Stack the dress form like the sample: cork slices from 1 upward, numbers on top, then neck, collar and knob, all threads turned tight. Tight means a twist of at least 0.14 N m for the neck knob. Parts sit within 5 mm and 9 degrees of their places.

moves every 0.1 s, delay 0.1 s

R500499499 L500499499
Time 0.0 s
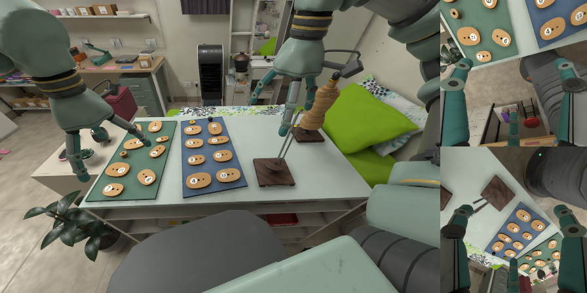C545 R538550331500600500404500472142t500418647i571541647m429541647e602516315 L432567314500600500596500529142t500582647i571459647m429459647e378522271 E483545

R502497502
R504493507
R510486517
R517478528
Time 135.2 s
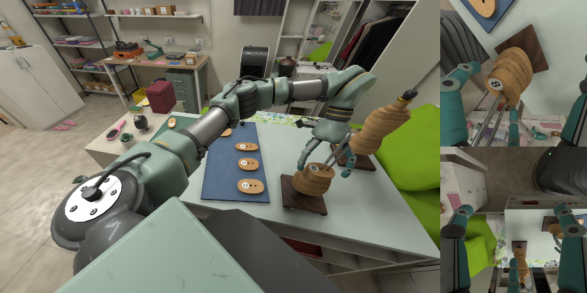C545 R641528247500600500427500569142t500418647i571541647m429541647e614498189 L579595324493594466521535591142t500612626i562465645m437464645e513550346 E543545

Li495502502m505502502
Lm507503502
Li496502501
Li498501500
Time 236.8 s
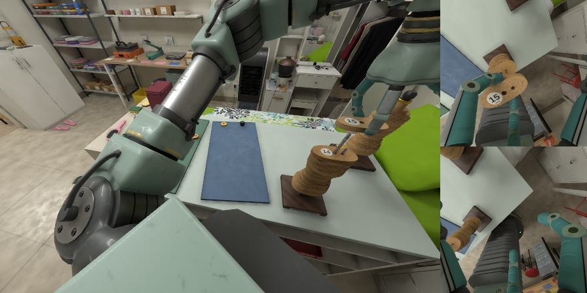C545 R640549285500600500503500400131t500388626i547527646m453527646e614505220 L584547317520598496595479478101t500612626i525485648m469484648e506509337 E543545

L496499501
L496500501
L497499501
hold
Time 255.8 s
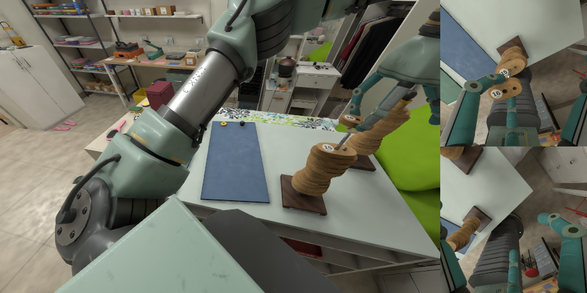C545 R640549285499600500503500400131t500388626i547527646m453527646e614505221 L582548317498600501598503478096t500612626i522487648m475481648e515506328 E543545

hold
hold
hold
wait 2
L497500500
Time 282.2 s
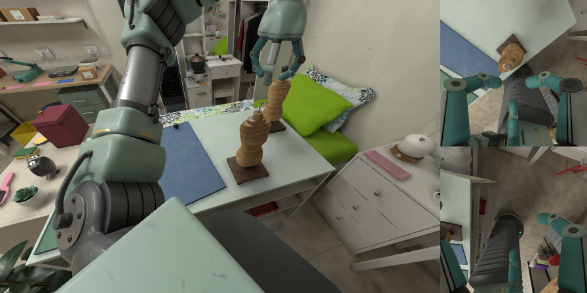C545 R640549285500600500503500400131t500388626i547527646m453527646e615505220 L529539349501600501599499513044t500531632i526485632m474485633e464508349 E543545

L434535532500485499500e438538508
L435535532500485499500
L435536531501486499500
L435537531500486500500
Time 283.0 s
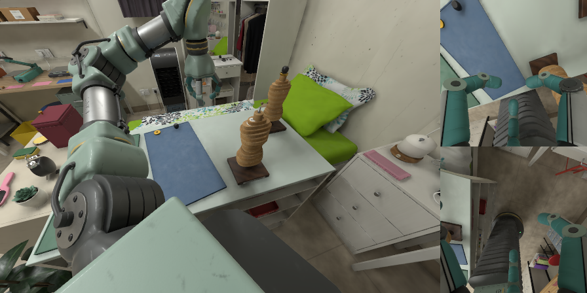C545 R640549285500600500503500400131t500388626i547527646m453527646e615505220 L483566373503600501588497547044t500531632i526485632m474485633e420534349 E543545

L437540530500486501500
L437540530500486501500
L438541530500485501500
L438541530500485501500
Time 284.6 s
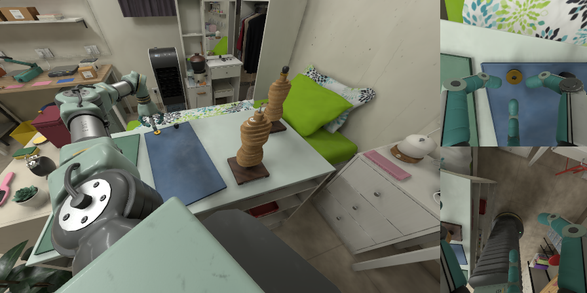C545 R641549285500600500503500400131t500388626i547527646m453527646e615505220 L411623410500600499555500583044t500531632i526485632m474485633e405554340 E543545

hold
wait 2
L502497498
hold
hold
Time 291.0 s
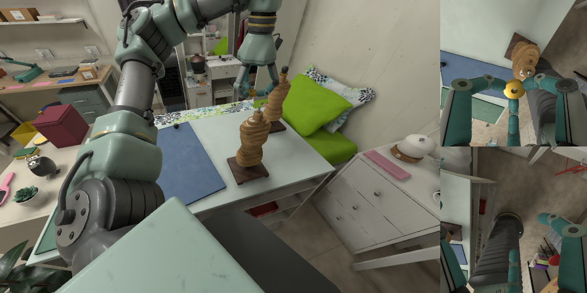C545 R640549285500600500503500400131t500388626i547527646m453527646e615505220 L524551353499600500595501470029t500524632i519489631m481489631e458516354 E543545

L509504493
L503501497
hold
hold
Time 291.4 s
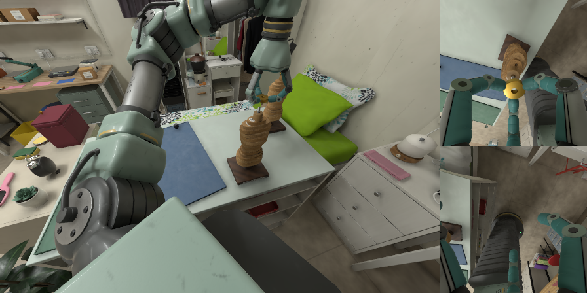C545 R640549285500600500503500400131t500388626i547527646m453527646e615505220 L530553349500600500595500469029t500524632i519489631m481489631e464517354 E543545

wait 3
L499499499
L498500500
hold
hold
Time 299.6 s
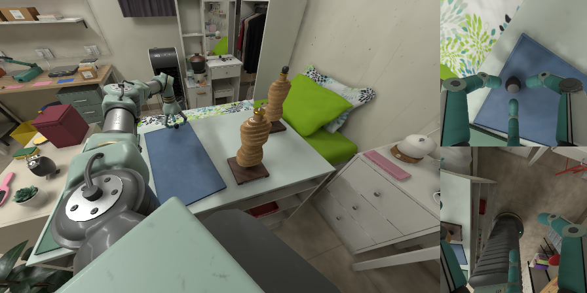C545 R640549285500600500503500400131t500388626i547527646m453527646e615505220 L436630422500600500600500494044t500531633i526485633m474485633e425555353 E543545

hold
L500501498
hold
hold
Lt500493500i492504500m507505500
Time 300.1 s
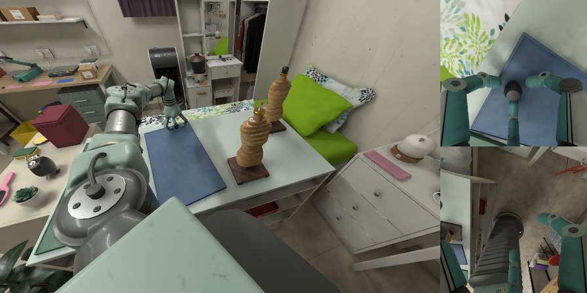C545 R640549285500600500503500400131t500388626i547527646m453527646e615505220 L436632422500600500600500494044t500531633i526485633m474485633e426557353 E543545

Lt500490500i489506500m511506500
Lt500488500i489506500m510506500
Lt500495497i494503496m506503496
Lt500490493i486508489m514508489
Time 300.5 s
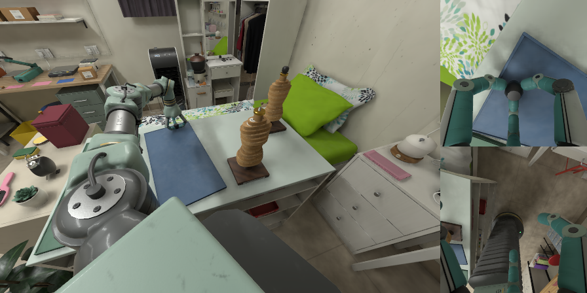C545 R640549285500600500503500400131t500388626i547527646m453527646e615505220 L436632422500600500600500494026t500521633i518490634m482489634e426557353 E543545

Lt500483487i478513479m522513479
Lt500482488i477513480m523513480
hold
Li478513482m521513483
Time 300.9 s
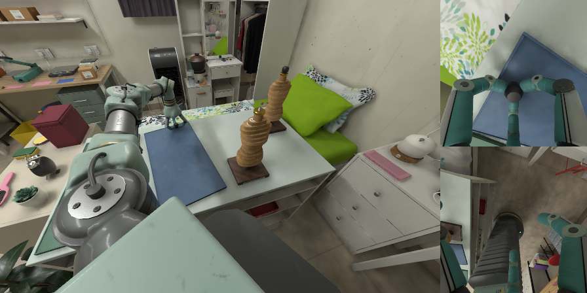C545 R640549285500600500503500400131t500388626i547527646m453527646e615505220 L436632422500600500600500494023t500520631i517490630m484490630e426557353 E543545

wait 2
L500491498
L502483498
L506469496500499500500
L514457492500498500500
L528448485500493501500
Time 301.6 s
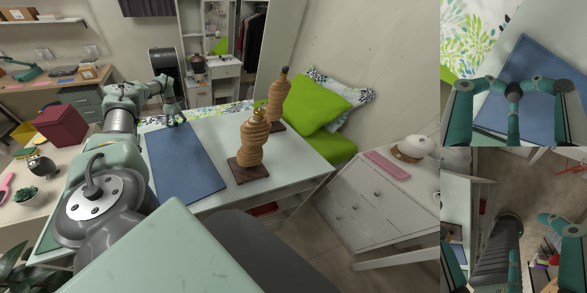C545 R640549285500600500503500400131t500388626i547527646m453527646e615505220 L437628422500600500600500494023t500519631i517490630m484490630e425555353 E543545

L541445478500488501500
L554447472500481500500
L559451469500476500500
L561453467500473500500
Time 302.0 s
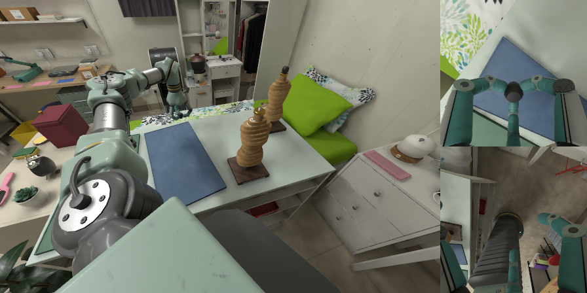C545 R640549285500600500503500400131t500388626i547527646m453527646e615505220 L450610416499600501600501507023t500519631i517490630m484490630e421548351 E543545

L560453465499472500500
L558451464499472500500
L556450463499472500500
L554448463500472500500
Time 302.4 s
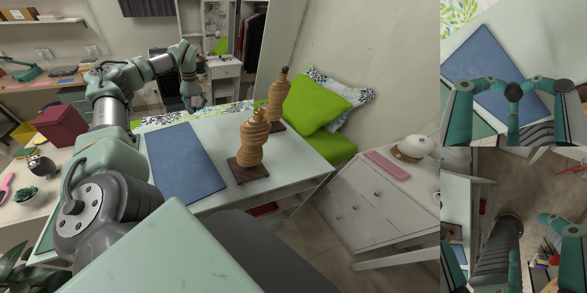C545 R640549285500600500503500400131t500388626i547527646m453527646e615505220 L471593404499600500592501539023t500519631i517490630m484490630e424542352 E543545

L552446463500472500500
L550444462500472499500
L548443461500471499500
L546444459499471500500
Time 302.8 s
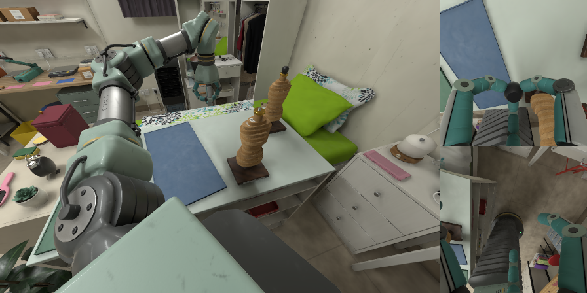C545 R640549285500600500503500400131t500388626i547527646m453527646e615505220 L490575391499600500573500568023t500519631i517490630m484490630e433534354 E543545

L545444457499472500500
L544446454499472500500
L544450451500472500500e539463493
L546462446500474500500
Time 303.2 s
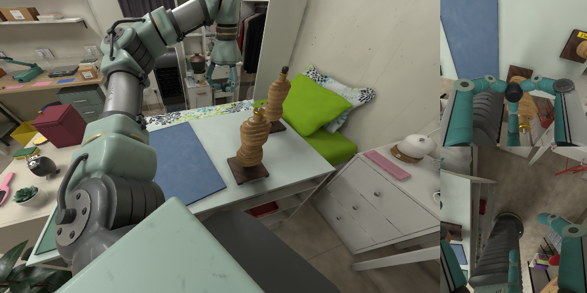C545 R640549285500600500503500400131t500388626i547527646m453527646e615505220 L506555377499600500545500589023t500519631i517490630m484490630e445523354 E543545

L546476443500477500500e540478495
L542496447500484500500t500483488m521512484e537495501
L536512457499490500500
L525518471
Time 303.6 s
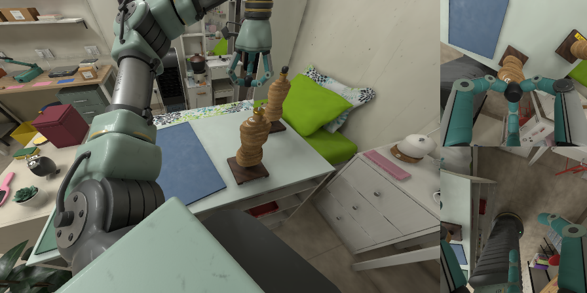C545 R640549285500600500503500400131t500388626i547527646m453527646e615505220 L522546358499600500518500598023t500519631i517490630m484490630e458514352 E543545

L516515483499498499500
L507507492
L502502496
hold
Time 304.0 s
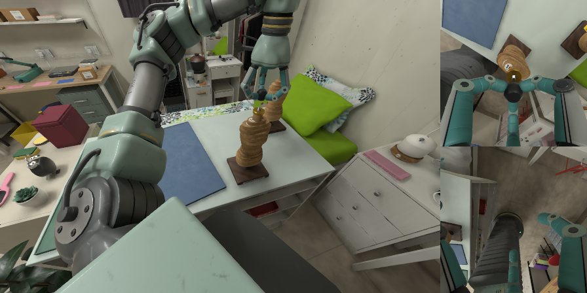C545 R640549285500600500503500400131t500388626i547527646m453527646e615505220 L529551350499600499514501599023t500519630i517490630m484490630e464518354 E543545

hold
hold
hold
hold
hold
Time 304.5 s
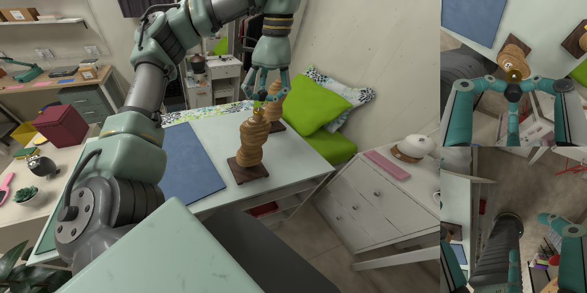C545 R640549285500600500503500400131t500388626i547527646m453527646e615505220 L530551349500600499514501599023t500519630i517490630m484490630e464518354 E543545

L498500500
hold
hold
hold
hold
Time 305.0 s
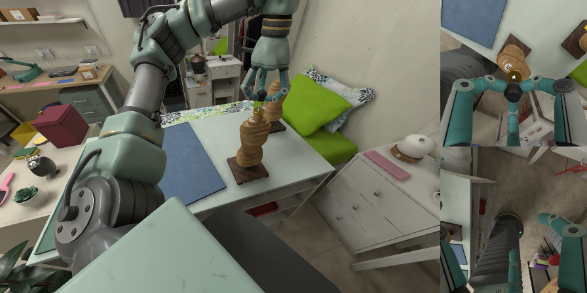C545 R640549285500600500503500400131t500388626i547527646m453527646e615505220 L529552350500600499514501599023t500519630i517490630m484490630e464518354 E543545

L500502498501500500500
L500505498
L500509499
L500510499
L499511499
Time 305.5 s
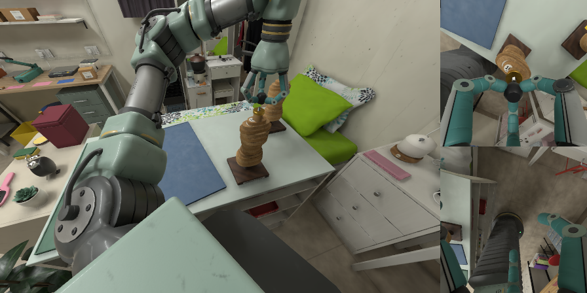C545 R640549285500600500503500400131t500388626i547527646m453527646e615505220 L530554350500600500514500599023t500519630i517490630m484490630e464520355 E543545

L499509499
L499507499
L500505499
L500503499
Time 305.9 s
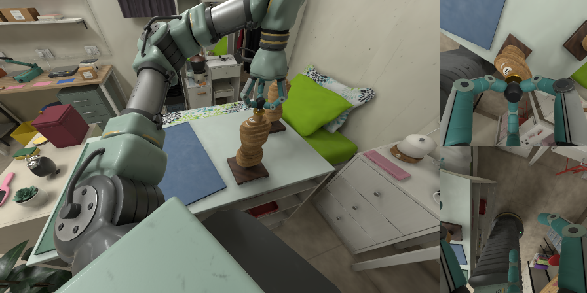C545 R640549285500600500503500400131t500388626i547527646m453527646e615505220 L530558350500600500514500599023t500519630i517490630m484490630e464522356 E543545

hold
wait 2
L499500498500504500500
L499500498500522500500
L499500498500543500500
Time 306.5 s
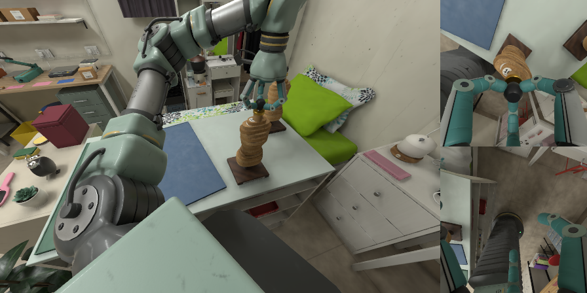C545 R640549285500600500503500400131t500388626i547527646m453527646e615505220 L530558350500600500515500599023t500519630i517490630m484490630e464523356 E543545

L499500498500559500500
L499500498500565500500
L499500498500566500500
L499500498500565500500
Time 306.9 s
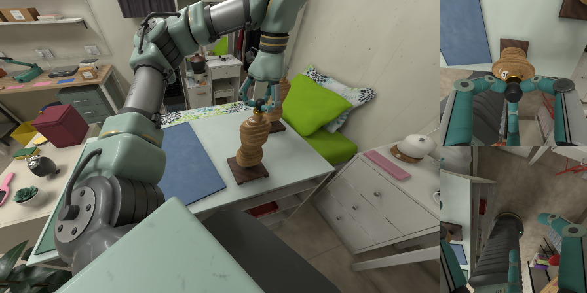C545 R640549285500600500503500400131t500388626i547527646m453527646e615505220 L530559350500600501569500573022t500519630i517489630m484490630e463520355 E543545

L499500498500565500500
L499500498500565500500
L499500498500566500500
L499500498500566500500
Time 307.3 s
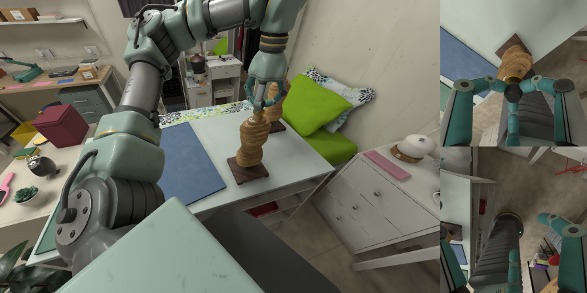C545 R640549285500600500503500400131t500388626i547527646m453527646e615505220 L530559350500600500600500501023t500519630i517489630m484490630e461517354 E543545

L499500498500565500500
L499500499500565500500
L499500499500565500500
L499500499500565500500
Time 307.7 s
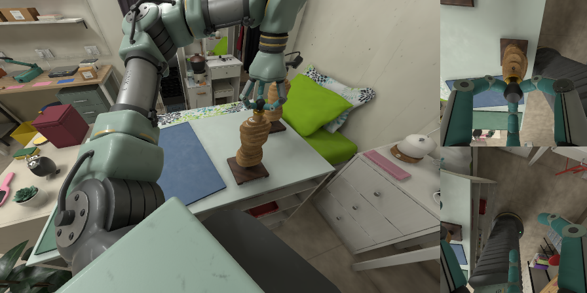C545 R640549285500600500503500400131t500388626i547527646m453527646e615505220 L530559350501600500570500429023t500519630i517489630m484489630e460514353 E543545

L499500499500565500500
L499500499500565500500
L499500499500565500500
L499500499500562500500
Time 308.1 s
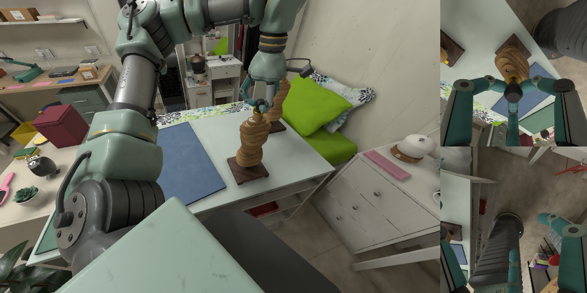C545 R640549285500600500503500400131t500388626i547527646m453527646e615505220 L530559350500600499498499400023t500519630i517489630m484489630e460512352 E543545

L499500499500543500500
L499500499500522500500
hold
hold
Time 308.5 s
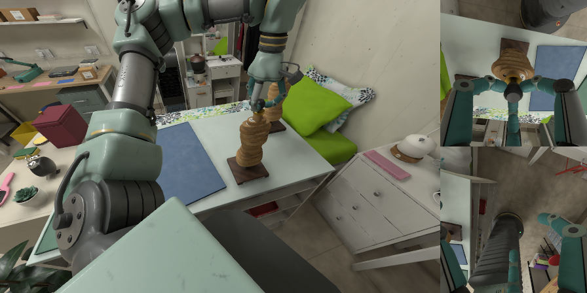C545 R640549285500600500503500400131t500388626i547527646m453527646e615505220 L529559350500600499444499417023t500519630i517489630m484489630e460511351 E543545

hold
Lt500491495i488508492m512507493
Lt500499500i499500500m501500500
Lt500502500i501500500m499500500
Lt500503500i501499500m498499500
Lt500504500i502499500m498499500
Lt500503500m498499500
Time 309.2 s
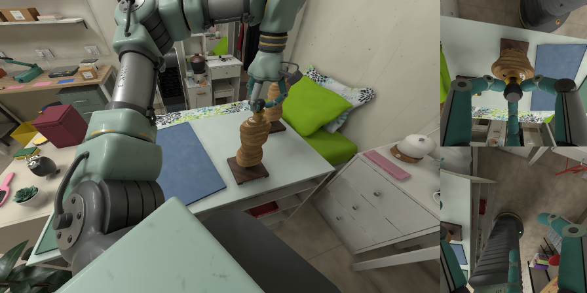C545 R640549285500600500503500400131t500388626i547527646m453527646e615505220 L529559350500600499443499418027t500521630i519488631m482488631e460511351 E543545

Li502499500
hold
L500498499501488500500t500501501m499500501
L500497499501467500500t500502501i502500501m498500501
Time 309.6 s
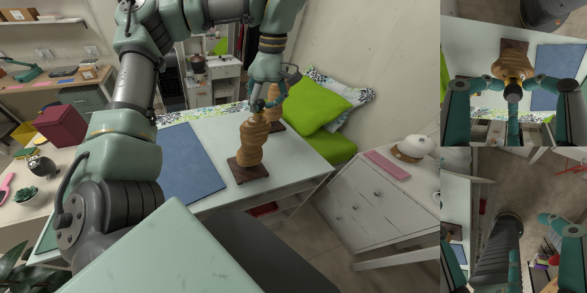C545 R640549285500600500503500400131t500388626i547527646m453527646e615505220 L529559350500600499443499418032t500524630i520487631m480487631e460511351 E543545

L500497498500448500500t500502501
L499497498500439500500t500501501m498499501
L499498499500437500500t500501501i501500501
L499498499500436500500e504509504
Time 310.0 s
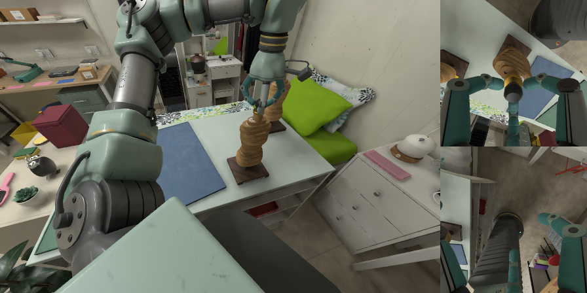C545 R640549285500600500503500400131t500388626i547527646m453527646e615505220 L530559350500600499491499400035t500526632i522487632m478487632e460512351 E543545

L500497499500436500500
L499497498500436500500
L500497499500436500500
L499498498500436500500
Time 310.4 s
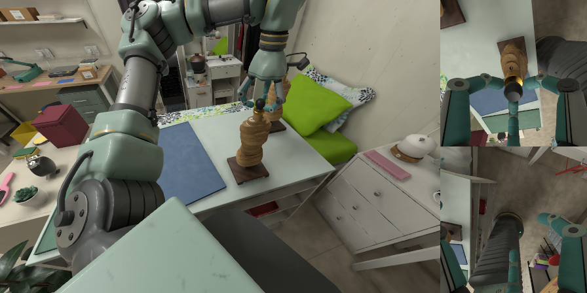C545 R640549285500600500503500400131t500388626i547527646m453527646e615505220 L530558350500600500564500423036t500527632i523487632m478487632e461514352 E543545

L499499499500436500500
L499499499500436500500
L500499499500436500500
L500499499500436500500
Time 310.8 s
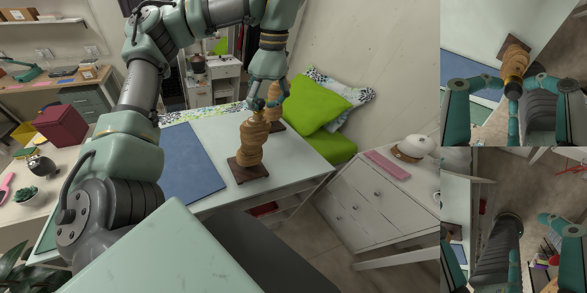C545 R640549285500600500503500400131t500388626i547527646m453527646e615505220 L529558350500600500600500491036t500527632i523487632m478487632e461516353 E543545

L500499499501436500500
L499499499500436500500
L499499498500436500500e508511505
L499499499500436500500
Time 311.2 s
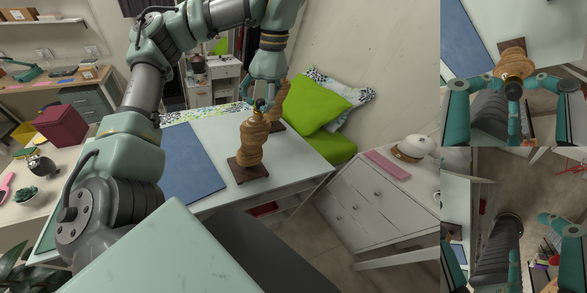C545 R640549285500600500503500400131t500388626i547527646m453527646e615505220 L530558350500600500577499564036t500527632i523487632m478487632e462519355 E543545

L500499499500436500500
L500499499500436500500
L500498499500436500500
L499499499500436500500
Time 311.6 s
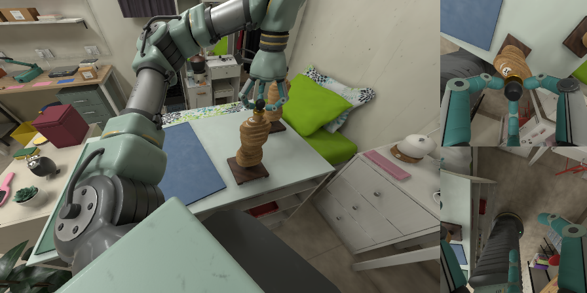C545 R640549285500600500503500400131t500388626i547527646m453527646e615505220 L530558350500600501508499600036t500527632i523487632m478487632e464523356 E543545

L499499499500436500500
L499499499500436500500e505505501
L499499499500436500500e504501500
L499499499500436500500e502498499
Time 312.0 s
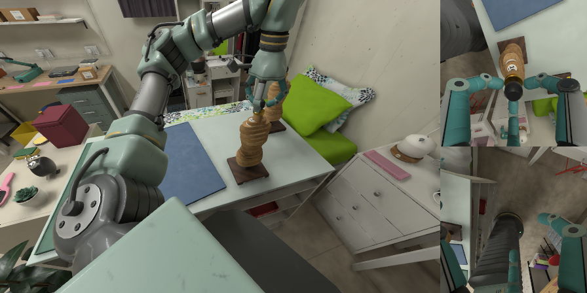C545 R640549285500600500503500400131t500388626i547527646m453527646e615505220 L530558350500600500435500576036t500527632i523487632m478487632e465526357 E543545

L499498498500436500500
L499498498500436500500
L500499499500448500500
L500499499500469500500
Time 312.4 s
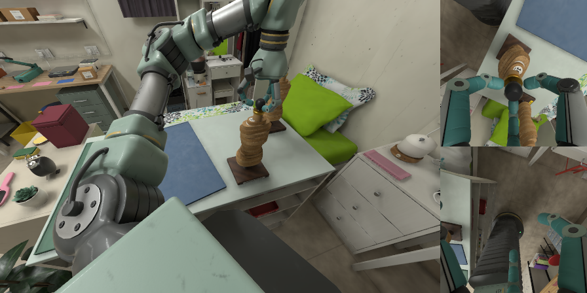C545 R640549285500600500503500400131t500388626i547527646m453527646e615505220 L529557350499600500400499508036t500527632i523487632m478487632e465526357 E543545

hold
L499499499500497500500
L499499499
hold
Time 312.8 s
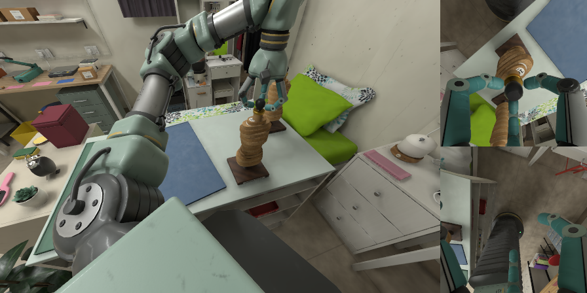C545 R640549285500600500503500400131t500388626i547527646m453527646e615505220 L529558350499600500402499480036t500527632i523487632m478487632e466527357 E543545

Lt500494500i496502500m504503500
hold
Li496502500
Lt500497500i496502500m504502500
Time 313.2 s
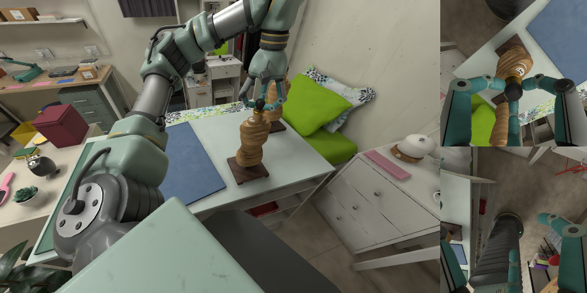C545 R640549285500600500503500400131t500388626i547527646m453527646e615505220 L529558350499600500402499480028t500522632i520488632m481489632e466527357 E543545

Lt500502500i500500501m504502500
Lt500498498i495503497m505503497
Lt500490493i485509489m514508489
Lt500486491i480511485m519511485
L499498498500512499500i482510486m518510486
L499498498500533499500t500488493i483510487m517509487
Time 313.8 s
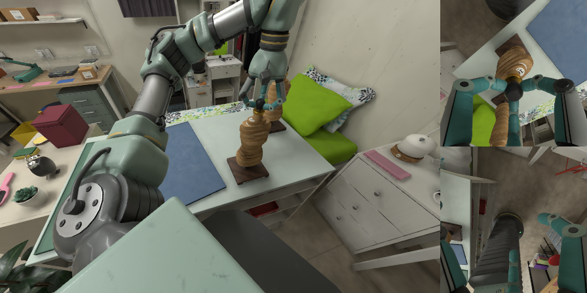C545 R640549285500600500503500400131t500388626i547527646m453527646e615505220 L529558350499600500402499480023t500520631i517490631m483491631e466527357 E543545

L499498498500552500500
L499498498500561500500
L499498498500563500500t500487492i482511486m519510486
L499498498500564500500t500485491i480513484m521511484
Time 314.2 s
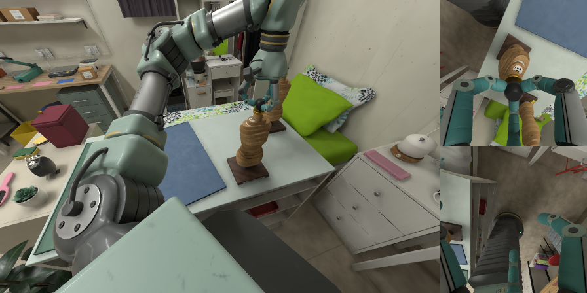C545 R640549285500600500503500400131t500388626i547527646m453527646e615505220 L529558350499600500405499531023t500520631i517490631m483491631e465524357 E543545

L499498498500564500500t500484489i478514481m523512481
L499498498500564500500t500483489i477514480m524513480
L499497498500564499500
L499497499500564499500
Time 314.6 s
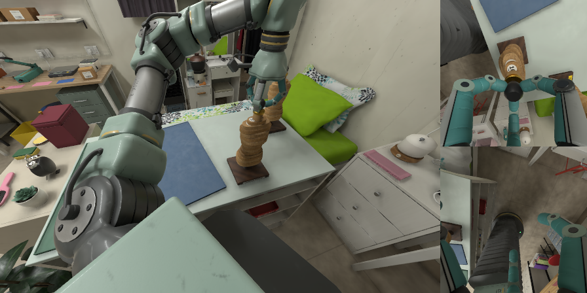C545 R640549285500600500503500400131t500388626i547527646m453527646e615505220 L530558350499600500454500589023t500520631i517490631m483491631e463521355 E543545

L499498499500564500500
L499498499500564500500
L499497498500564500500
L499498499500564499500m523512481
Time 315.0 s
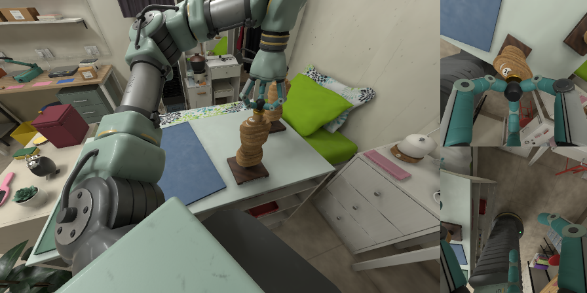C545 R640549285500600500503500400131t500388626i547527646m453527646e615505220 L530558350499600500531500595022t500520631i517490631m484491631e462517354 E543545

L499498499500564499500
L499498499500564500500
L499498499500564500500
L499498499500564500500
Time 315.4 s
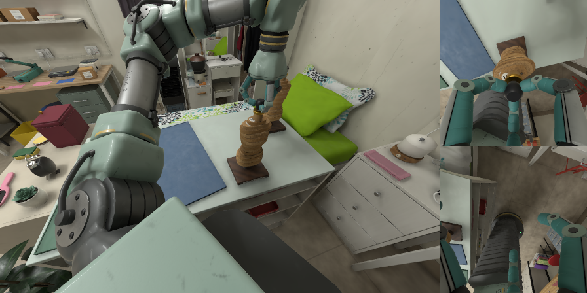C545 R640549285500600500503500400131t500388626i547527646m453527646e615505220 L530558350500600500589500545022t500520631i517490631m483491631e461515353 E543545

L499498499500564500500
L499498499500564500500
L499498499500564500500t500484489i478514481m523511481
L499498499500564500500
